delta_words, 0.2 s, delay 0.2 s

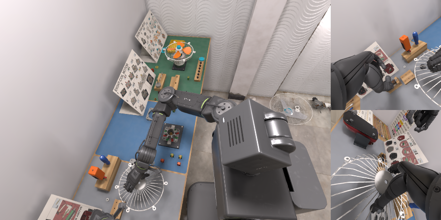R -214 929 217, -1 100 0, -73 -1 -68, 81, tips 14 -17 101, 14 95 101, 4 95 102, -7 99 97, -23 85 87. L -309 816 72, 4 99 14, 95 0 -31, 12, tips 14 -22 90, 15 -56 92, 5 -37 62, -8 -34 55, -18 -34 49. Base. Camera 1127, -8 82 57, 100 9 0

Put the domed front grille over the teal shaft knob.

R left 16 up 57 away 95 cw 7t499514504i503493503m499496501r497498501l500501499 L right 0 tipaway 0 close 1t500500500i500500500m500500500r500500500l500500500 B500500500
